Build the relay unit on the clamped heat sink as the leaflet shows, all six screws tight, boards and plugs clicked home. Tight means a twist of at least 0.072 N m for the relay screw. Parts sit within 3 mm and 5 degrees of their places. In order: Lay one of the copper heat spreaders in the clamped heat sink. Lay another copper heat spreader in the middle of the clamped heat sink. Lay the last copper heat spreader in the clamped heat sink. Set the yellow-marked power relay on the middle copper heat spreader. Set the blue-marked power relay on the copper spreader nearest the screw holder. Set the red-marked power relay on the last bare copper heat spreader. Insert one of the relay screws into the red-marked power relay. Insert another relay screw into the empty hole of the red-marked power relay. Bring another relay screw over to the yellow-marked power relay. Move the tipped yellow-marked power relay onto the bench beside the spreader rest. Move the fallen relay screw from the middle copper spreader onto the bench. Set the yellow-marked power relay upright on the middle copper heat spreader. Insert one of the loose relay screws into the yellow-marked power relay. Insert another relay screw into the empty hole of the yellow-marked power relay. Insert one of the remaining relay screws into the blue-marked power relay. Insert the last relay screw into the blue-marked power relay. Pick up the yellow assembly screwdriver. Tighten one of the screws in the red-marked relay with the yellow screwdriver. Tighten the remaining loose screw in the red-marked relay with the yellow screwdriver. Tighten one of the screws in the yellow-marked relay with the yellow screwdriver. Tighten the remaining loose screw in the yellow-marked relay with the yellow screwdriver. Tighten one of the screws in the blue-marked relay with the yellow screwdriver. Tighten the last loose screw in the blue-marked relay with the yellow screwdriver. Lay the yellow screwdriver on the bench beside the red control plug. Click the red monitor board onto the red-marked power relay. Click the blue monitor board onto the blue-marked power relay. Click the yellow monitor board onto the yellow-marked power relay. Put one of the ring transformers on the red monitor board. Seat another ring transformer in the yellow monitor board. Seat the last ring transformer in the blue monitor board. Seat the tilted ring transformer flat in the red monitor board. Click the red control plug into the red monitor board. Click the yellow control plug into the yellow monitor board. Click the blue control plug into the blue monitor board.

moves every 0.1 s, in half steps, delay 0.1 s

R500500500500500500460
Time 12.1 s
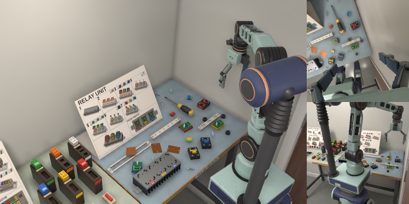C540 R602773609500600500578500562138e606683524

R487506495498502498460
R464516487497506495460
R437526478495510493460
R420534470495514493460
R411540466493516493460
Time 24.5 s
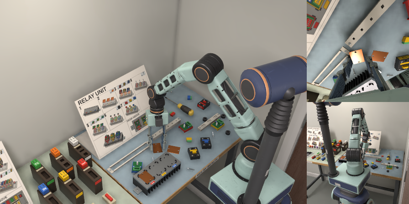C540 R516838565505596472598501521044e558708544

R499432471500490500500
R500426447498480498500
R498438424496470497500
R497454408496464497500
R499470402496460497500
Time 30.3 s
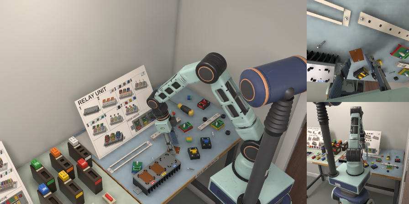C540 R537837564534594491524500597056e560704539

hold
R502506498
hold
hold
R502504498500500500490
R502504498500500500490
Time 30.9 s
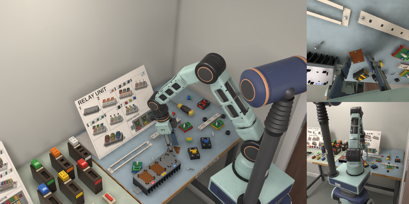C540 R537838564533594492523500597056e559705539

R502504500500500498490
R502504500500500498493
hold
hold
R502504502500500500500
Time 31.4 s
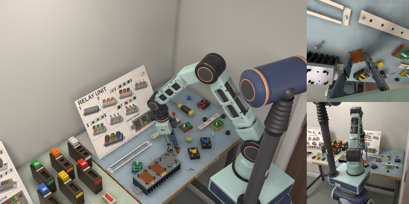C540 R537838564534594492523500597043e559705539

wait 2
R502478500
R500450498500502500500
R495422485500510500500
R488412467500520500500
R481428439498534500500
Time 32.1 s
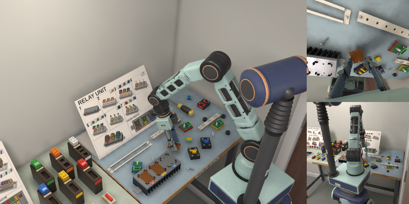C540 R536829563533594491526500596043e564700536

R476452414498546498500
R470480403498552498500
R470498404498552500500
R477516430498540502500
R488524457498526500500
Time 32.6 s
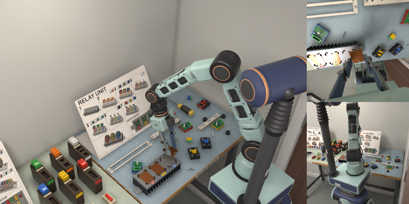C540 R530818541527594479562499578043e570694527

R493518482500512500500
hold
R500500500
hold
hold
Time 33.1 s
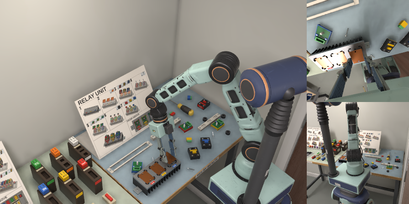C540 R529821536524594476571500570043e569695526

hold
R500510500
R500518500
R500522498
R500520500
R500512500
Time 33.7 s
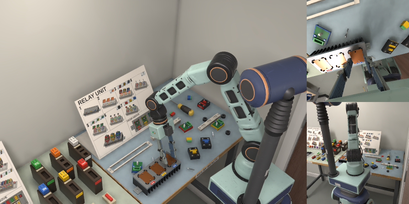C540 R529824535525594476571500570043e567696527

R500504500
hold
hold
R500504500500500500512
hold
hold
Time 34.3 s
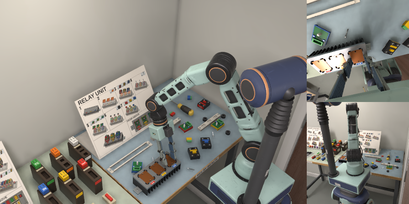C540 R529825535524594475571500570045e566696528

hold
hold
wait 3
R500496500
R500480500
R500474500
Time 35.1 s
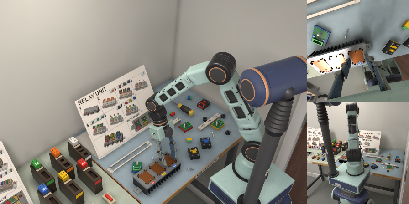C540 R528825535524594476571500570056e566696528

hold
hold
hold
R514488511500484500514
R532480523502468502500
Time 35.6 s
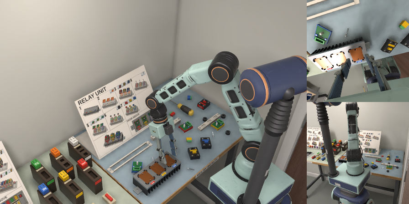C540 R528822535524594476571500570056e568695527

R552484537503450505500
R564494547503436505500
R567502552503430505500
R571506553503426507500
R570516550501428506500
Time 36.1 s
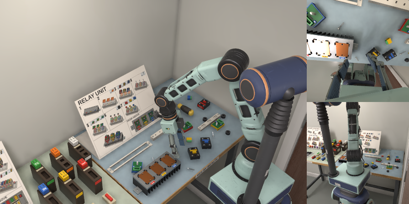C540 R542819546529595491530500595070e577690525

R564526547501434504500
R545538533502456502500
R527542517502476502500
R511528506
R502508500
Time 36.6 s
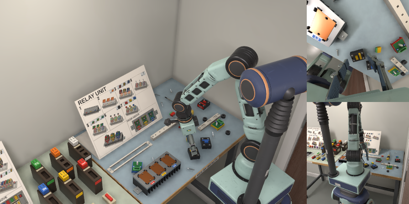C540 R556827556525597505482500598070e582689526

hold
hold
hold
R504522499
R509542498498500498500
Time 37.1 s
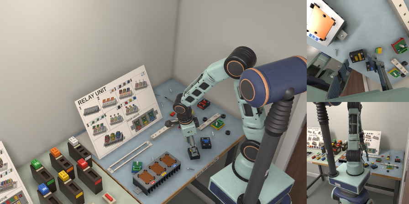C540 R556829556525597505481500598070e582689526

R509544498
R504534501
R504518501
hold
hold
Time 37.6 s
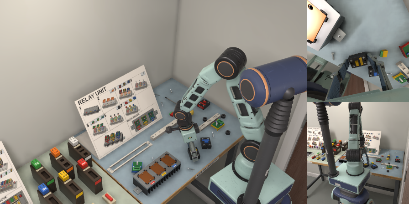C540 R558838556526596504481501598070e575693531

hold
R500500500500500500479
hold
hold
hold
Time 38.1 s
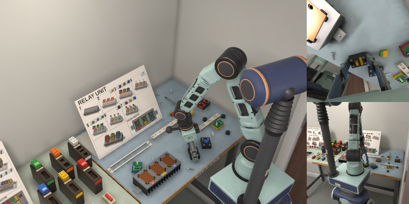C540 R558837556526596504481501598057e575693531

hold
hold
hold
hold
R500476500
R498448498500502500500
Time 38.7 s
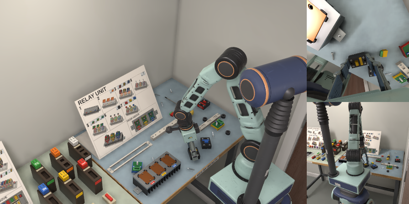C540 R558837556526596504481501598057e575693531

R493420495500514500500
R484410489500528500500
R473428481500546500500
R465456473500562500500
R459480470498570500500
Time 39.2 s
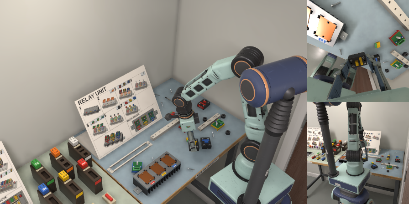C540 R555819553526597500501500600057e587686523

R461494472498568500500
R463500472500568500500
R461500470500570500500
R461498470500570500500
R461498472500568500500e491500492
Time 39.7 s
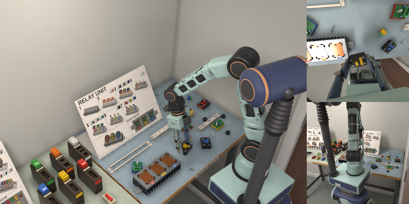C540 R544816545521596484562500578057e584688524

R461500472500570502500
R459500472500570502500
R461498472500570500500
R461498472500570500500
R461498472500570500500
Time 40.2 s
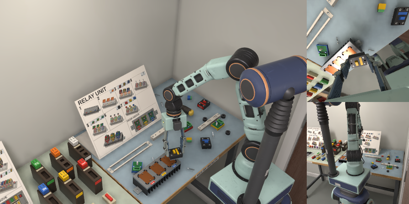C540 R534816537506597475597500524057e583688522

R461498472500570500500
R461498472500570502500
R463500472500568502500
R463502472500568500500
R464506475500562500500
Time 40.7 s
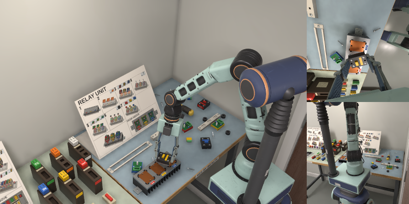C540 R523816529489597476591500459057e585686518

R473514483500546500500
R484522489500530500500
R493516495500514500500
hold
hold
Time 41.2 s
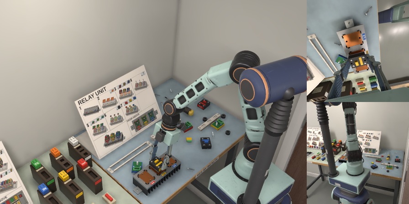C540 R517820525482597482570500429057e583686516

hold
hold
R502508500
R504516499
R504520499
R502518498
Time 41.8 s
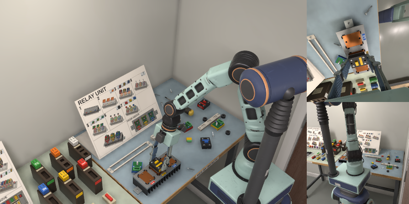C540 R517822525482597482570500429057e582687516

R500512500
hold
hold
R500502500500500500513
hold
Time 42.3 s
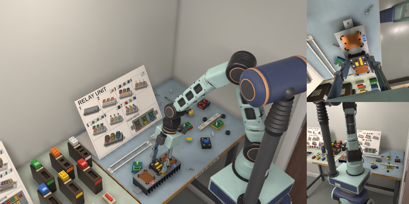C540 R518824525481597482570501429057e581687517

hold
hold
hold
hold
R500476500
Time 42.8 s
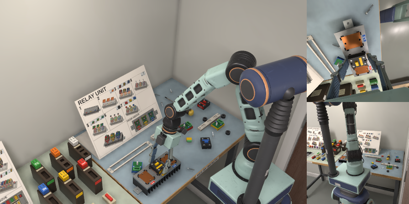C540 R518824525481596482570501429070e580688517

R504452503500496500500
R518450514500478500500
R533466529500458498500
R545486539498442498500
R552502545498432500500
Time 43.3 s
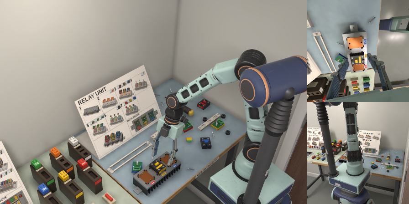C540 R522815529486597479584501446070e588685516

R556512548500428500500
R558512550502426500500
R558512548500426498500
R558512548500426498500
R556512549500428500500
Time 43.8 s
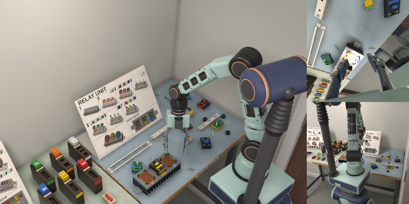C540 R538817542502596474599500510070e585687523

R556512549502428500500
R556512548502428498500
R556512548502428498500
R554510549500428500500
R556510549500428500500
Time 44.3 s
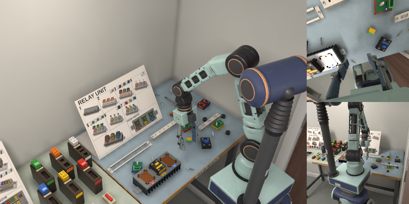C540 R553820556518597481571501570070e584688528

R556512549502428498500
R556512548502428498500
R554514547502430498500
R552518547500434500500
R540524534500452500500
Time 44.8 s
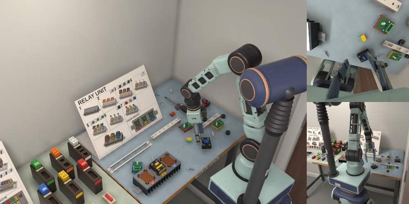C540 R567824569525597497512500599070e586688530

R526528521502470500500e488506508
R511520508
R504508501502496498500
hold
R500498500500500500500
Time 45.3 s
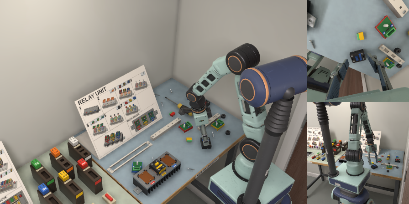C540 R573829573526597502492500600070e585689532

hold
R498500500
hold
hold
R504520501
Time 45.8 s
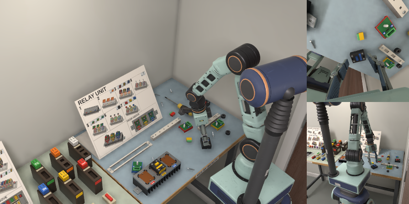C540 R572829573526597502492500600070e585689532

R508540500
R508544502
R506534501
R504518501
hold
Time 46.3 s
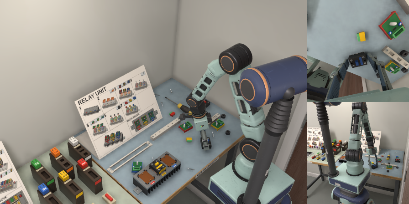C540 R574837573526597502492500600070e580692537

hold
R500500500500502500479
hold
hold
hold
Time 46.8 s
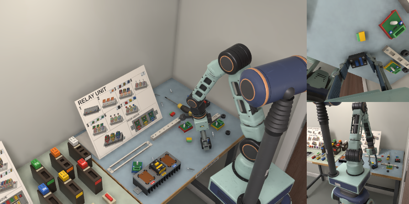C540 R574837573526597502493500600058e579693538

hold
hold
R500500500500498500491
hold
hold
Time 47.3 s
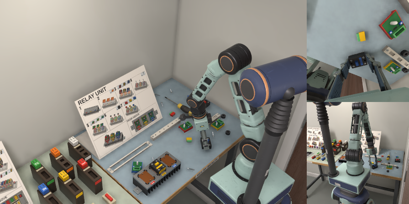C540 R574837573526597502493500600057e579693538

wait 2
R495478495500508500500
R488458489500520500500
R476456479500538500500
R463468470500556500500
R456476465498566500500
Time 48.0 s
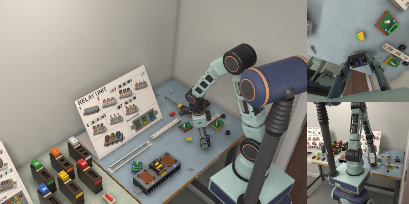C540 R571831571525597498508500600057e583690534

R456478463498570500500
R458482465500568500500
R456482465500568500500
R454480465500570502500
R456480465500570502500
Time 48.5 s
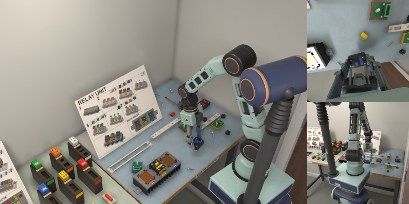C540 R560825561520597483566499575057e582690531

R456482465500568500500
R456482465500568500500
R456480465500568502500
R456480465500570502500
R458480465498568500500
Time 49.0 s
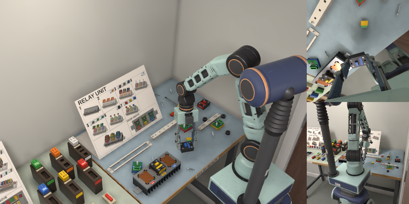C540 R547820551505597475598500519057e585687526

R456480465498568500500
R456480465500570500500
R456484465500568500500
R455490467500568502500
R461502470500562502500
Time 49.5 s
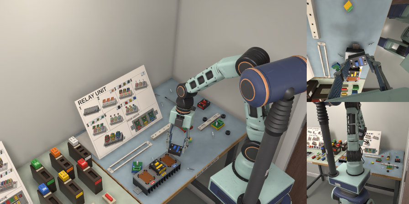C540 R536815542489597477590500456057e591685519

R474520479500544500500
R486534487500522500500
R494524497500508500500
hold
R502500500
